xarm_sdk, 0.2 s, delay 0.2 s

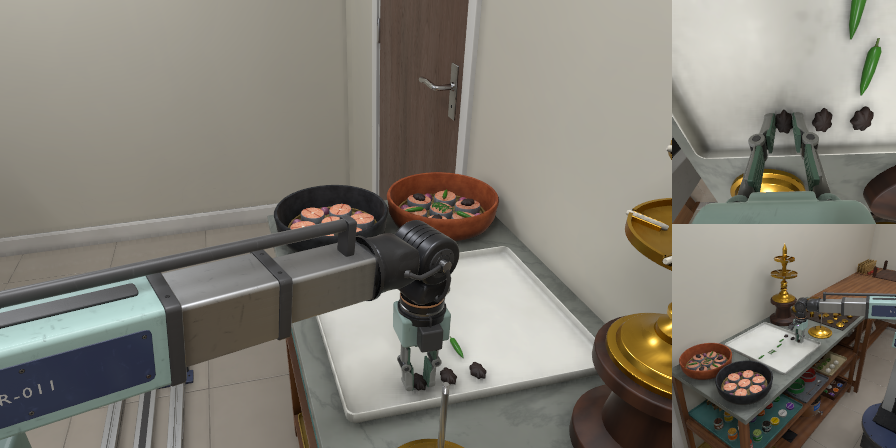R 273 -623 21, 0 0 -100, 0 -100 0, 22. Base. Camera -326 -384 647, 86 -17 -48, -21 -98 -3
arm.set_servo_cartesian([272.8, -623.5, 20.7, 179.8, 0.1, -0.1])
arm.set_gripper_position(196)
base.move(0.0, 0.0, 0.0)

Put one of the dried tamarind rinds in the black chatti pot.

arm.set_servo_cartesian([278.1, -622.8, 46.6, 179.8, 0.1, -0.1])
arm.set_gripper_position(174)
base.move(-0.1, 0.0, 0.0)
